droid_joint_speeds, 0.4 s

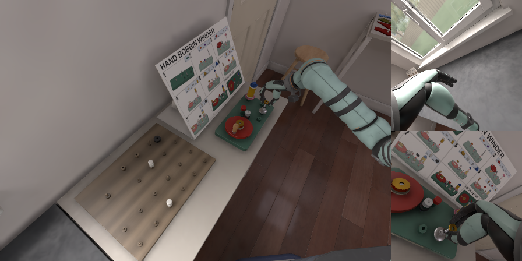R joints -36 22 67 114 74 -87 29, 72 -658 88, 0 0 -100, 60 -80 0, 14, tips 12 25 105, 20 51 106, 6 53 106. L joints 68 -15 26 106 43 -162 56, 537 159 318, 0 0 -100, -100 0 0, 81, tips 13 10 103, 18 -89 104, 3 -90 105. Torso joints 267. Base. Camera 402 -136 612, -7 -60 -79, -100 8 3

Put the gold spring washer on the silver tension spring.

[0.01, -0.01, -0.01, -0.01, -0.02, 0.01, 0.01, 1.00, 0.000, 0.000, 0.000, 0.000, 0.000, 0.000, 0.000, 0.000, 0.000, 0.00, 0.00, 0.00, 0.00, 0.00, 0.00, 0.00, 0.00, 0.000, 0.000, 0.000, 0.000, 0.000, 0.000, 0.000, 0.000, 0.000, 0.000, 0.000, 0.000, 0.000]
